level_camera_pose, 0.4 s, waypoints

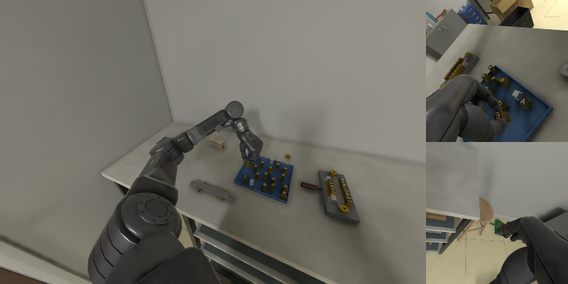R 456 261 -246, 0 100 0, 82 0 57, 96, tips 15 -12 123, 21 106 124, 4 106 125, -13 107 122, -28 104 102. L 122 423 447, 0 100 0, -66 0 75, 1, tips 15 -36 124, 16 -60 125, 6 -45 67, -10 -40 59, -21 -39 54. Base. Head 56 32. Camera 502, -4 57 82, 100 7 0
R614565188500600500582500557096t500500500i500500500m500500500r500500500l500500500 L530606362500600500434500575001t500500500i500500500m500500500r500500500l500500500 B500500500 E500500

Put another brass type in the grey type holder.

R614565189 L512604375497600501410497543000t501488496i502513496m500500495r500499498l500499498
